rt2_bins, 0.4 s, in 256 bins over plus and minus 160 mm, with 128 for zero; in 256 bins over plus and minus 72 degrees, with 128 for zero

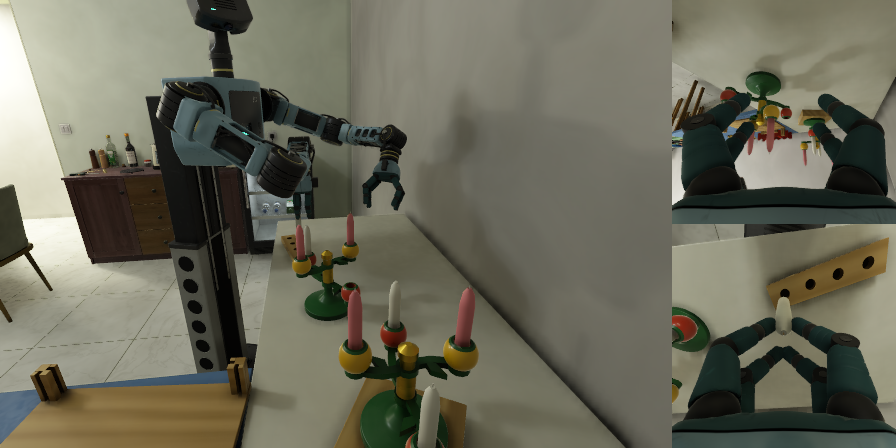R 256 51 178, 0 0 -100, -23 97 0, 12, tips 19 -14 130, 19 14 131, -19 4 131, -19 -7 131. L 517 22 235, -11 -56 -82, 98 -19 1, 70, tips 18 43 131, 19 -43 131, -19 -43 131, -19 43 131. Base. Camera 584 -953 532, -20 92 -35, 98 20 -2

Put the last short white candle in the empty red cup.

0 147 101 193 128 128 128 255 128 128 128 128 128 128 128 128 128 128 128 128 128 128 128 128 128 128 94 128 128 128 128 128 128 128 128 128 128 128 128 128 128 128
